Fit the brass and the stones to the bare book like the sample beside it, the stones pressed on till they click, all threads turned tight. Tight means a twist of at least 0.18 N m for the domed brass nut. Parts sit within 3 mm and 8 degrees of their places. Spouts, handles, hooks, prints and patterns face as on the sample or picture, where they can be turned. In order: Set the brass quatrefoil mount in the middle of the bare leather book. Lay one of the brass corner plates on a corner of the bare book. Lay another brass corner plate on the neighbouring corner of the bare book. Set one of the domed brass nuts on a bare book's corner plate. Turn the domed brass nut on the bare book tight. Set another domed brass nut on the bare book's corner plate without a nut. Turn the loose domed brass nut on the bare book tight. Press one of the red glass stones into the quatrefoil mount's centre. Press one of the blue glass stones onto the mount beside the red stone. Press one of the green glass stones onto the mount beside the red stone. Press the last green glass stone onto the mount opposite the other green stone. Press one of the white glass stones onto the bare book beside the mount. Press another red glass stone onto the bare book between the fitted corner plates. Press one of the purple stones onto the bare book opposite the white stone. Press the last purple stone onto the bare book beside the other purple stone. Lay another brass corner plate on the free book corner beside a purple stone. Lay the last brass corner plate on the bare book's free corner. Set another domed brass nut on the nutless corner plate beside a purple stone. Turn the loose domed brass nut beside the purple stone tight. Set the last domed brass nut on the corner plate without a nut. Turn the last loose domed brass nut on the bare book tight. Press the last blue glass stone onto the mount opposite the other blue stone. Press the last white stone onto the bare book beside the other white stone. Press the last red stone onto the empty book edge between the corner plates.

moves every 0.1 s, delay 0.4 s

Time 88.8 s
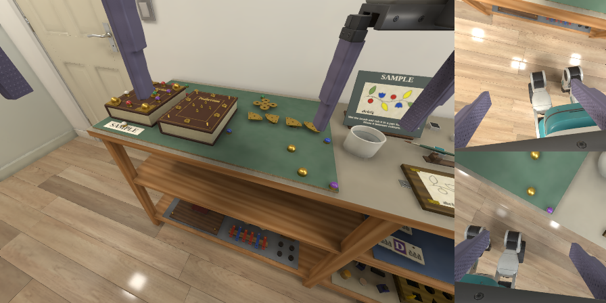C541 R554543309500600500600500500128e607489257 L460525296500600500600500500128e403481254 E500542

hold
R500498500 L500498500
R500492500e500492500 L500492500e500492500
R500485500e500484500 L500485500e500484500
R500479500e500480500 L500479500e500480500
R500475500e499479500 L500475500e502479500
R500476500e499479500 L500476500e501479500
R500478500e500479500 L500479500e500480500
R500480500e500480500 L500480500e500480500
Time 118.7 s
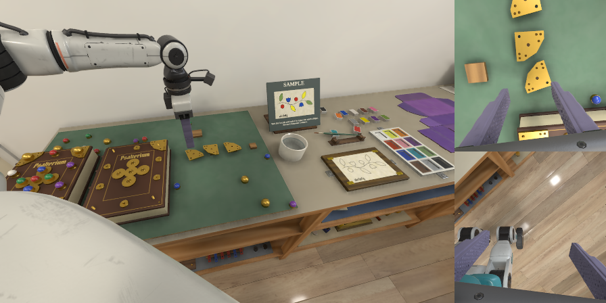C546 R597554249500600500580500440128e622512183 L475604363499600500528500404066e413525322 E527546

L524521505
L509519503
L501512501
hold
hold
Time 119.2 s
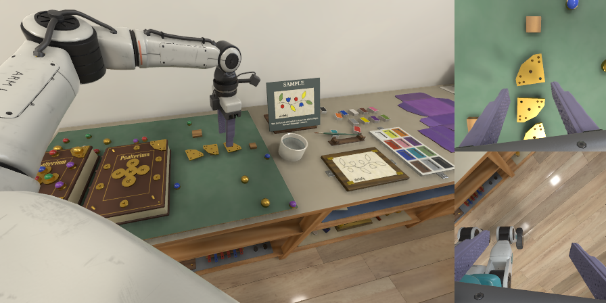C546 R597554249500600500580500440128e622512183 L500611367499600499535500406066e438528329 E527546

hold
L500505501500499500500
L501509501
L501511500
L500511499
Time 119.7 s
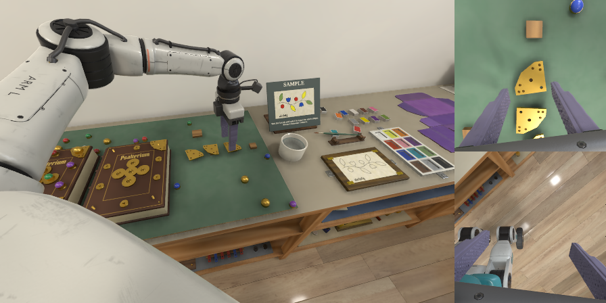C546 R597554249500600500580500440128e622512183 L501614367500600500535500406066e438529329 E527546

L499509500
L500505500
L500502500
L500501500
L500501500500500499460
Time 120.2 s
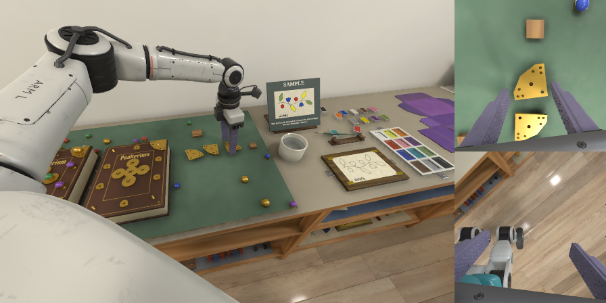C546 R597554249500600500580500440128e622512183 L501619367500600500536500407066e439532330 E527546

L500500500500500499460
L500500500500500500460
L500500500500500501460
L500500500500500500490
L500500500500500500490
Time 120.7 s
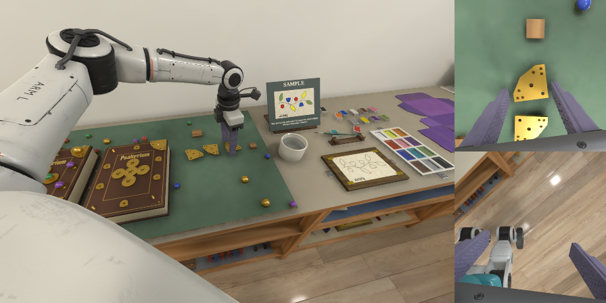C546 R597554249500600500580500440128e622512183 L501620367501600500536500407063e439532330 E527546

L500500500500500500490
hold
hold
hold
hold
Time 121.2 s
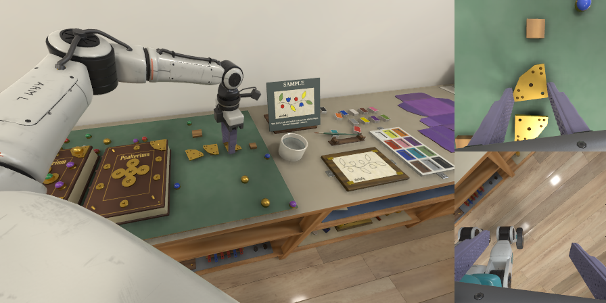C546 R597554249500600500580500440128e622512183 L501620367500600500536500407053e439532330 E527546

hold
L491490499500505500500
L479479497500511500500
L466468495500517500500e464483492
L454463493500523500500e454482487
L446467492499528500500e449489483
L441476491499531501500e448499480
L438487491500533501500e448505476
L436496491500533501500e449510472
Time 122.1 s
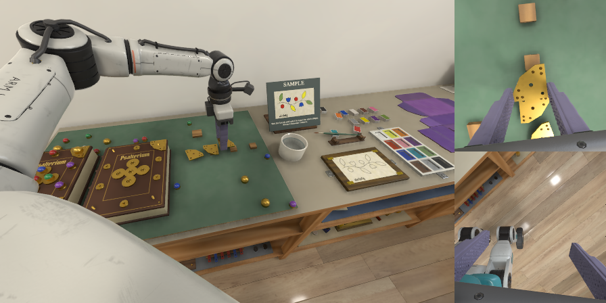C546 R597554249500600500580500440128e622512183 L492612366500600501521501402053e429528328 E527546

L435500490499533501500e454513470
L435500490499534501500
L436500490500534501500
L436500491500534501500
L435500491500534501500
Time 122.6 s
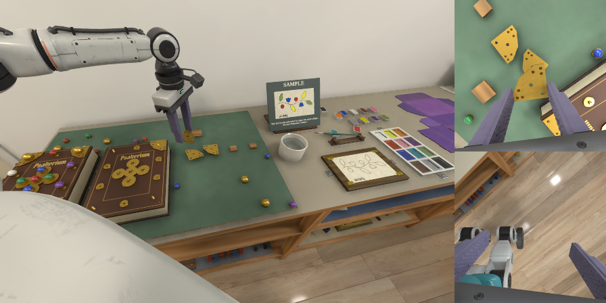C546 R597554249500600500580500440128e622512183 L460601361501600501463501407053e400528315 E527546

L437500491500533501500
L447501492500528501500
L459503494499521501500
L476506497499513501500
L491508500
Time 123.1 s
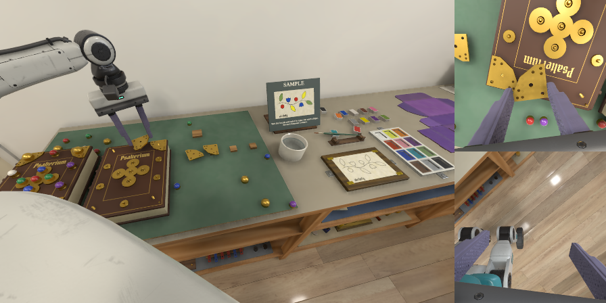C546 R597554249500600500580500440128e622512183 L425601356501600501415501448053e379539295 E527546

L498505500
L500502500500500500500
L500500500
hold
hold
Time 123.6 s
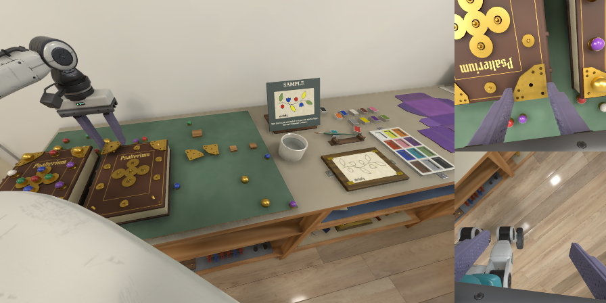C546 R597554249500600500580500440128e622512183 L406604353500600500402500479053e374545285 E527546

L500501500
L500502500
L500504500
L500505500
L500505500
L500505500
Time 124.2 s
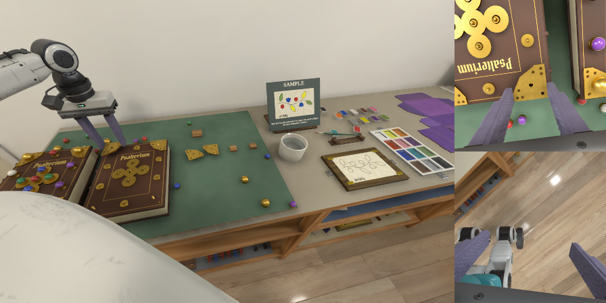C546 R597554249500600500580500440128e622512183 L406604353500600500402500479053e374545285 E527546

L500505500
L500504499
L500502500
L500501500
hold
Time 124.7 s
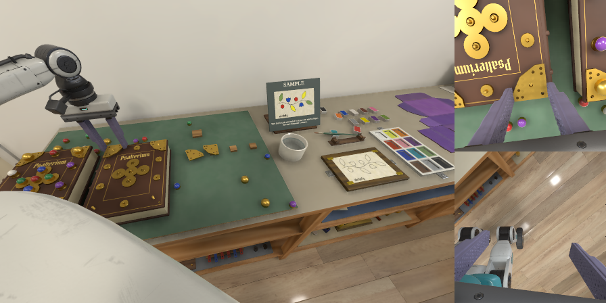C546 R597554249500600500580500440128e622512183 L406607353500600500402500479053e374545285 E527546

hold
L500500500500500500510
hold
hold
hold
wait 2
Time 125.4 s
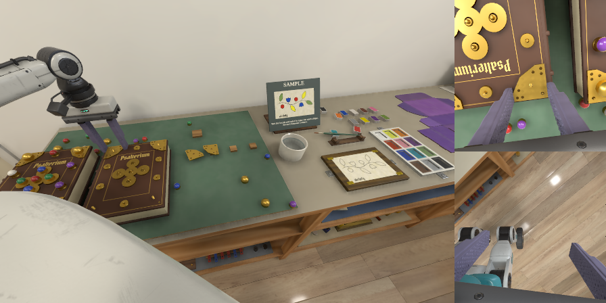C546 R597554249500600500580500440128e622512183 L406608353500600500402500479053e374545285 E527546

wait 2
L494493505501493500500
L487487512501485500500
L477488521500473500500
L468492530500462500476
L463496534500457500500
L463501535500456500500
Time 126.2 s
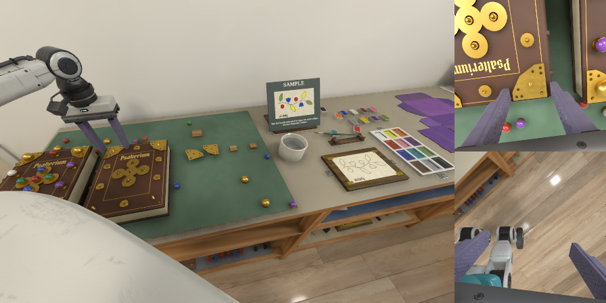C546 R597554249500600500580500440128e622512183 L404606354500600501404500472063e374544286 E527546

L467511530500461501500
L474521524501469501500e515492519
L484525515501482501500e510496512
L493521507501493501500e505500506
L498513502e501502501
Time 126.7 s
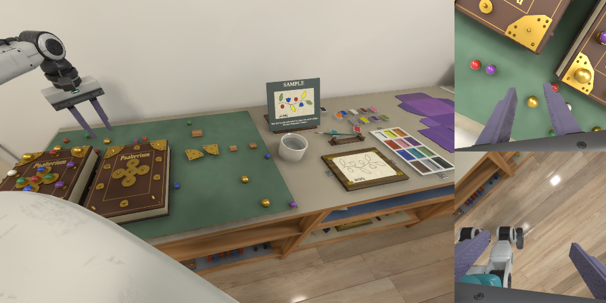C546 R597554249500600500580500440128e622512183 L386604371501600500448500415039e381539297 E527546

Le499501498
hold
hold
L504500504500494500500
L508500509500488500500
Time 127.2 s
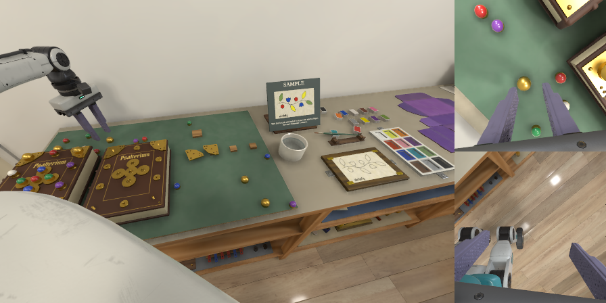C546 R597554249500600500580500440128e622512183 L380614376500600500469500405039e384538301 E527546

L514500517500479500500
L518500522500471500500
L518500522500472500500
L515500517500478500500e520496517
L508500509500487500500
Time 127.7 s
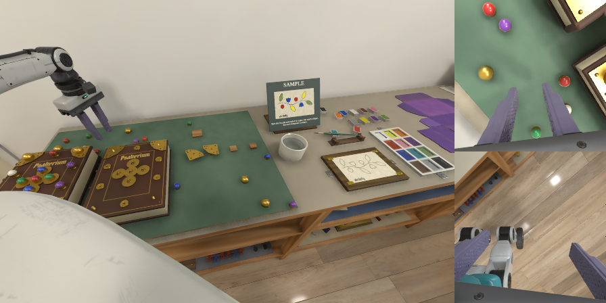C546 R597554249500600500580500440128e622512183 L383614379500600500481500402039e387537305 E527546

L503500504
L500501501500499500500
hold
hold
L501500500500495500500
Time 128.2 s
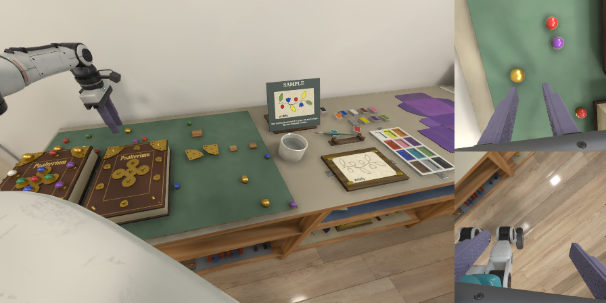C546 R597554249500600500580500440128e622512183 L390614387500600500521500402039e396536313 E527546

L501500501500487500500
L502500503500476500500
L503500504500467499500
L504500504500461499500
L504500505500458500500e507498504
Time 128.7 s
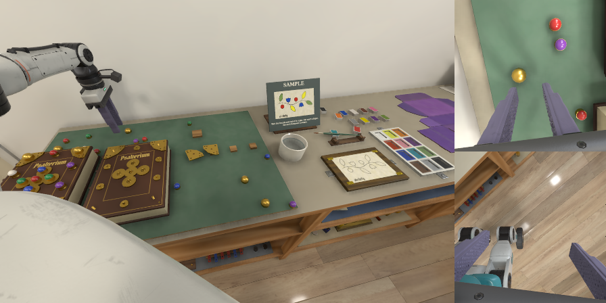C546 R597554249500600500580500440128e622512183 L390614388500600500527500404039e396536314 E527546

L505500505500457501500e508495505
L505499505500457500500
L504499505500458500500
L504501504500459500500
L504500504500466500500
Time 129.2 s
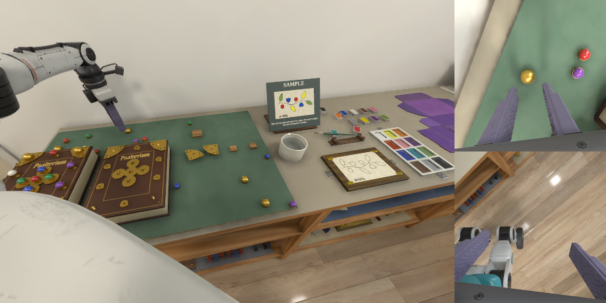C546 R597554249500600500580500440128e622512183 L392614390500600500582500443039e400536316 E527546

L503500503500475500500
L502500502500486500500
L500500501500494500500
hold
hold
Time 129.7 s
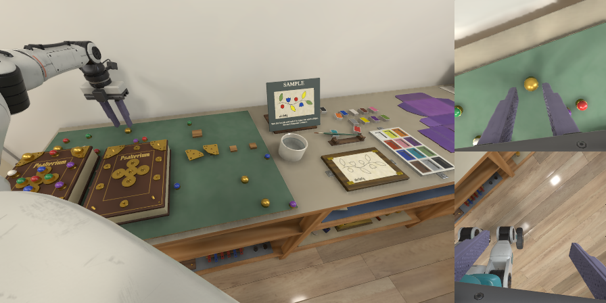C546 R597554249500600500580500440128e622512183 L394614392500600500600500507039e402536318 E527546

L500506500
L499513500
L499516500
L500516500
L500512501
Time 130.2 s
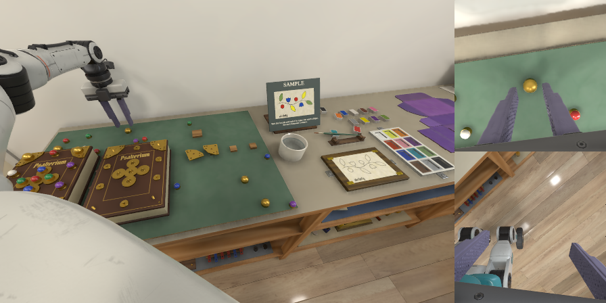C546 R597554249500600500580500440128e622512183 L395614393500600500598500520039e403537319 E527546

L500508500
L500504500
hold
hold
L500500500500500499461
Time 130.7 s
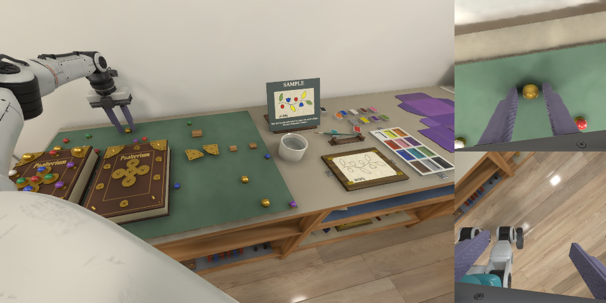C546 R597554249500600500580500440128e622512183 L394622393500600500598500520039e405541320 E527546

hold
hold
hold
hold
hold
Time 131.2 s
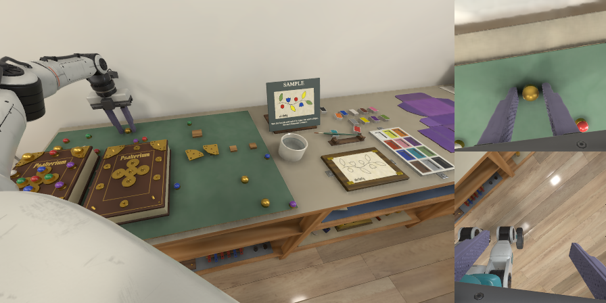C546 R597554249500600500580500440128e622512183 L394622393501600500598499520036e405541320 E527546

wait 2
L507490495500494500500
L514479489500486500500
L524469481500477500500
L532464475500470500500
L538464471500464500500
L542468467499460499500
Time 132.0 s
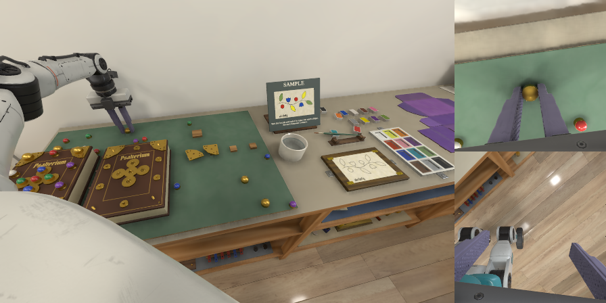C546 R597554249500600500580500440128e622512183 L396619391501600500596499527024e400537316 E527546

L544479465499458499500
L545491465499456499500
L546498465499456499500
L545500465499457499500e500495499
L538502470499463499500e502494501
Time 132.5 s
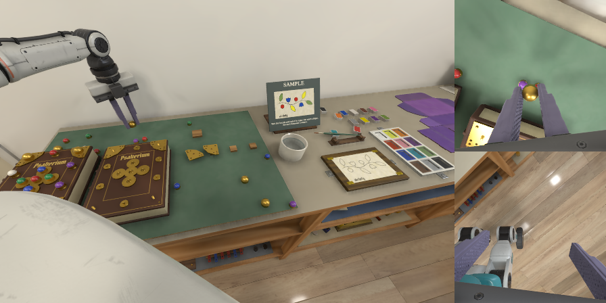C546 R597554249500600500580500440128e622512183 L416602377500600502561499579024e388533305 E527546

L530504477499471499500
L518508486499482499500
L507509494499493499500
L502506498499498499500
hold
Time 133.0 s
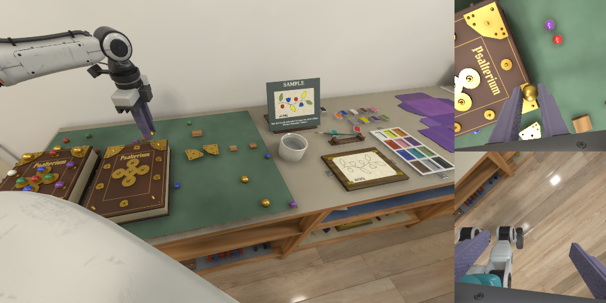C546 R597554249500600500580500440128e622512183 L438601359499600502491498600024e387531304 E527546

L500500500
hold
hold
L499501500
L498502500
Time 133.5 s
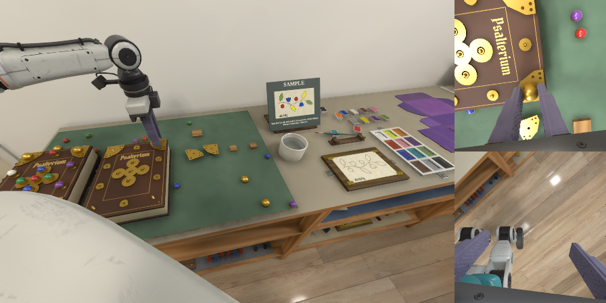C546 R597554249500600500580500440128e622512183 L441603357500600500479499598024e387532305 E527546

L499503500
L500504500
L500505500
L500505500
L500503500
L500501500
hold
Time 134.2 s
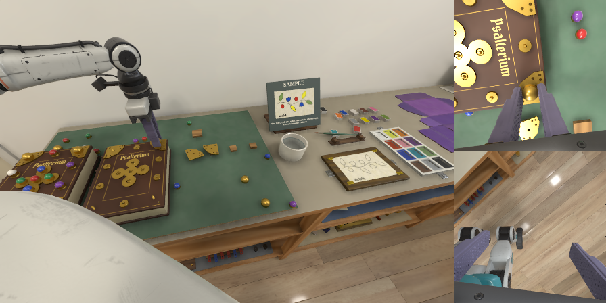C546 R597554249500600500580500440128e622512183 L441605357500600501479499598024e387532305 E527546

hold
L500500500500524500500
L500500500499547500500
L499500500499555500500
L499500500500555500500e500499500
L500500500500555500500
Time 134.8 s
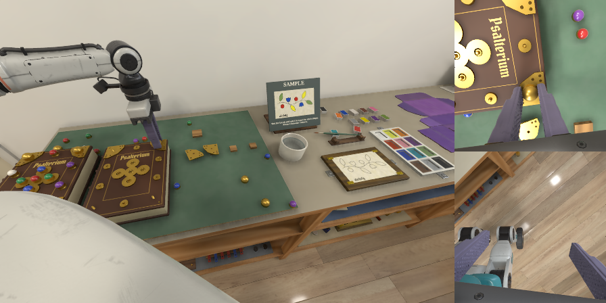C546 R597554249500600500580500440128e622512183 L441606357500600501484499599024e387533305 E527546

L500500500500556500500
L500500499500556500500
L500500499500555501500e500499500
L499500499500555501500
L499500499499556500500
